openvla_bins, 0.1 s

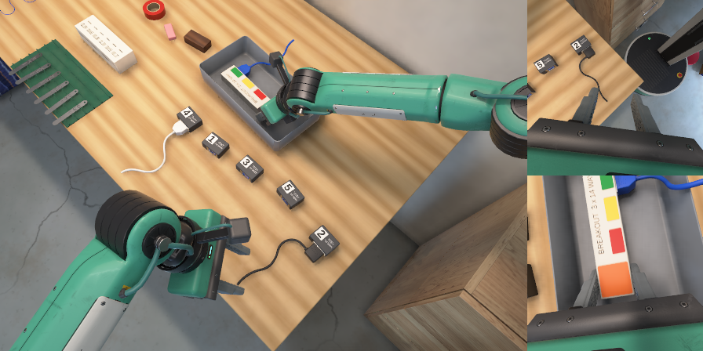R 12 -162 930, -36 3 93, 75 -58 30, 45. L -39 145 571, 47 42 77, -14 90 -41, 50. Camera 799, 2 -41 -91

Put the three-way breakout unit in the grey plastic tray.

128 128 129 128 128 128 81 128 128 128 128 128 128 115
